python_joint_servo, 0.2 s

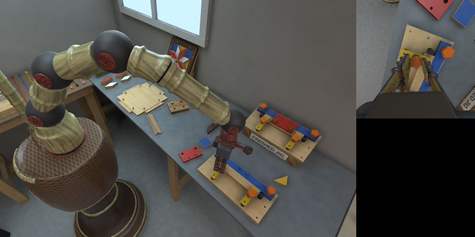R joints 56 35 25 67 1 52 -163, 429 -582 91, 1 0 -100, 96 29 1, 29. Torso joints 249. Base. Camera -9 -743 820, 51 48 -71, 68 -74 -1
arm.servo_j([0.975, 0.610, 0.440, 1.169, 0.009, 0.909, -2.845])
arm.gripper.move(0.029)
torso.move(0.249)
base.move(0.000, 0.000, 0.000)

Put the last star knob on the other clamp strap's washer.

arm.servo_j([0.975, 0.611, 0.442, 1.170, 0.008, 0.905, -2.845])
arm.gripper.move(0.019)
